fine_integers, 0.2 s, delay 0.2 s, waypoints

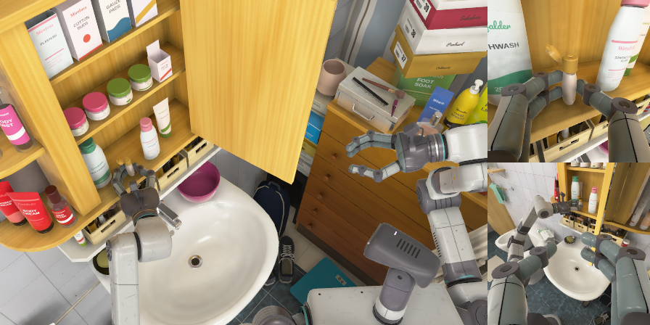R 365 94 1440, 8 95 -32, 100 -9 0, 30, tips 0 -24 145, 12 23 147, -12 23 147. L 480 614 1257, 94 32 -11, 32 -95 1, 11, tips 0 15 145, 12 -14 146, -12 -14 146. Camera -181 400 2213, 57 -7 -82, -6 -100 4
36473,9446,144045,-15149,-13912,-10941,2980,0,-2386,14542,1151,2286,14667,-1152,2323,14674,47958,61434,125683,-21633,-3675,-19367,1137,0,1467,14475,1151,-1394,14625,-1151,-1366,14589

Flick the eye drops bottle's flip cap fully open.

36407,9456,143979,-15161,-13817,-10944,3027,0,-2323,14536,1152,2317,14676,-1152,2317,14676,48786,61781,125083,-21611,-3682,-19383,73,0,-530,13487,1152,666,13670,-1152,543,13704
